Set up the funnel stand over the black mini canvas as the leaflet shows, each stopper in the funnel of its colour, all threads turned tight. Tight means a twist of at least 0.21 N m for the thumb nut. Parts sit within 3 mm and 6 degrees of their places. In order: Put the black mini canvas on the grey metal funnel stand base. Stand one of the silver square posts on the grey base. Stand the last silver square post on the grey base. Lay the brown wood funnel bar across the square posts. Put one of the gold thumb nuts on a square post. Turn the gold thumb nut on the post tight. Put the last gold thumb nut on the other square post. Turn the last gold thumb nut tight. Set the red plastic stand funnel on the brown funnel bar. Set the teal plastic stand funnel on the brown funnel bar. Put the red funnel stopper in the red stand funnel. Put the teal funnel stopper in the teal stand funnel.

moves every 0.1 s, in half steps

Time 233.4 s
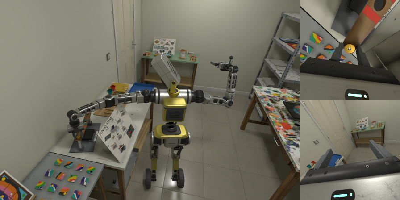C533 R659649648464509593593514535110e679714579 L371749495500600500592500538040e425695542

L500500500500388500500
L500500500500388500500
L500500500500386500500
L500500500500386500500
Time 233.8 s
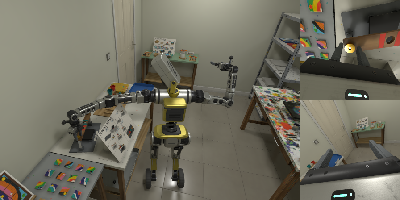C533 R659649648464509593593514535110e679714579 L371749495500600500523500597040e426695542

L500500500500388500500
L500500500500388500500
L500500500500388500500
L500500500500388500500
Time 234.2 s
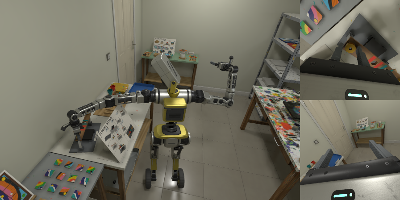C533 R659649648464509593593514535110e679714579 L371749495500600500444500583040e426695542

L498500500500388500500
L498500500500388500500
L500500500500388498500
L502500500500388498500
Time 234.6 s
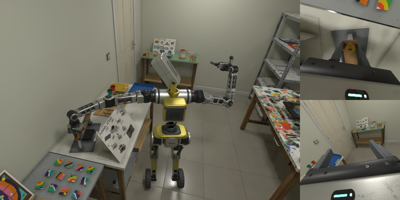C533 R659649648464509593593514535110e679714579 L371749495500600500403500524040e426695542

L502500500500388500500
L500500500498388500500
L498500500500388500500
L498500500500388500500
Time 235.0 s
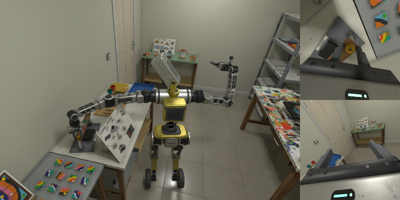C533 R659649648464509593593514535110e679714579 L371749495500600500417500444040e426695542

L500500500500386500500
L500500500500388500500
L500500500500388500500
L500500500500388500500
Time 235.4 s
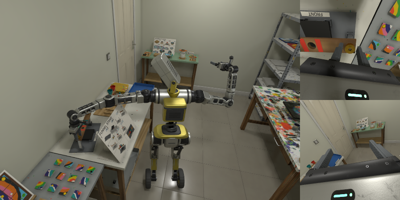C533 R659649648464509593593514535110e679714579 L371749495500600500486500401040e425695542

L500500500500402500477
L500500500500480500500
L500500500500564500500
L500500500500604500500
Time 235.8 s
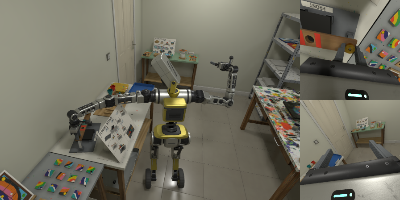C533 R659649648464509593593514535110e679714579 L371749495500600500493500400029e425695542

L500500500500610500500
L500500500500612500500
L502500500500612498500
L502500500500612498500
